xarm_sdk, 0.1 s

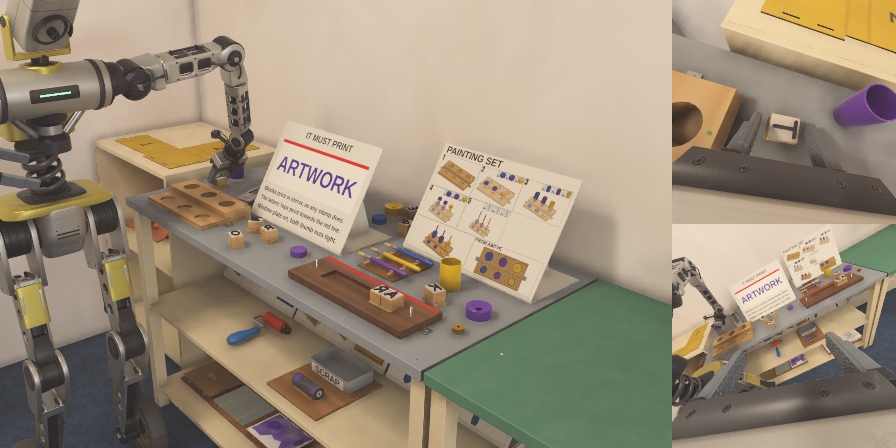R 388 -172 1141, 10 92 -38, 97 -18 -18, 110. L -138 582 839, -64 -5 -76, -7 100 0, 60. Base. Camera 1851 -596 1579, -71 60 -37, 65 76 0
right.set_servo_cartesian([387.8, -171.7, 1141.1, -154.6, -64.9, 56.4])
right.set_gripper_position(850)
left.set_servo_cartesian([-137.6, 582.5, 839.2, -179.8, -40.2, -176.1])
left.set_gripper_position(462)
base.move(0.0, 0.0, 0.0)

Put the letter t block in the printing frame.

right.set_servo_cartesian([388.0, -172.0, 1141.0, -154.6, -64.9, 56.4])
left.set_servo_cartesian([-137.6, 582.5, 833.2, -179.9, -40.1, -176.1])
